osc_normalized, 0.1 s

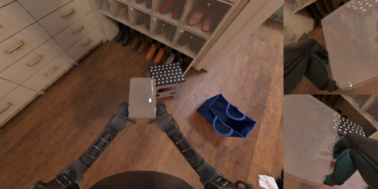R 364 -114 434, 1 5 -100, 99 -11 0, 53, tips 13 13 124, 19 81 125, 4 82 125, -12 83 122. L 365 110 434, 0 -5 -100, -100 -8 0, 54, tips 13 -12 124, 20 -82 125, 4 -82 125, -12 -83 122. Base. Head 0 69. Camera 216 1 1150, 36 0 -93, 0 -100 0

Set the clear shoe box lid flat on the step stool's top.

[0.000, 0.000, 0.000, 0.000, 0.000, 0.000, -0.13, 0.000, 0.000, 0.000, 0.000, 0.000, 0.000, 0.000, 0.000, 0.000, 0.000, 0.000, 0.000, 0.000, 0.000, 0.000, 0.000, 0.000, 0.000, -0.13, 0.000, 0.000, 0.000, 0.000, 0.000, 0.000, 0.000, 0.000, 0.000, 0.000, 0.000, 0.000, 0.022, 0.031, -0.066, 0.000, 0.000]
